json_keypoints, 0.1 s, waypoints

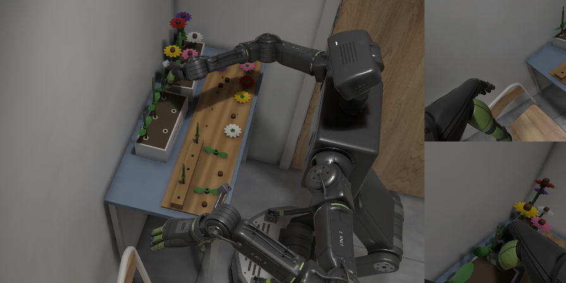R 640 -217 908, 39 19 -90, 44 -90 0, 6, tips 16 32 124, 16 61 126, 7 44 68, -10 42 60, -21 40 55. L 382 448 1071, 0 0 -100, -100 0 0, 96, tips 15 12 123, 21 -106 124, 4 -106 125, -13 -107 122, -28 -104 102. Base. Camera 221 992 2254, 11 -60 -80, -97 -25 5
{"right": {"points": [593.7, -239.8, 1016.2, 634.6, -205.9, 907.9, 645.9, -228.8, 908.0], "thumb": [15.6, 31.5, 124.1], "index": [15.7, 60.6, 125.5], "middle": [6.8, 43.6, 67.6], "ring": [-9.9, 41.8, 60.3], "little": [-21.1, 39.9, 54.8]}, "left": {"points": [382.1, 448.2, 1191.0, 323.8, 447.9, 1071.1, 439.8, 447.9, 1070.8], "thumb": [15.0, 12.0, 123.1], "index": [21.1, -105.6, 124.2], "middle": [4.0, -106.2, 125.3], "ring": [-12.5, -106.9, 121.5], "little": [-28.1, -104.4, 102.2]}, "base": [0.0, 0.0, 0.000]}

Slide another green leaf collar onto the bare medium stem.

{"right": {"points": [593.1, -239.3, 1016.5, 633.3, -202.7, 908.3, 647.2, -231.7, 908.5], "thumb": [15.5, 26.1, 124.3], "index": [14.5, 66.2, 125.7], "middle": [6.8, 43.7, 66.2], "ring": [-10.0, 41.8, 60.3], "little": [-20.6, 39.9, 54.9]}, "left": {"points": [382.3, 448.5, 1190.6, 324.0, 448.3, 1070.7, 440.0, 448.3, 1070.5]}, "base": [0.4, 0.3, 0.000]}
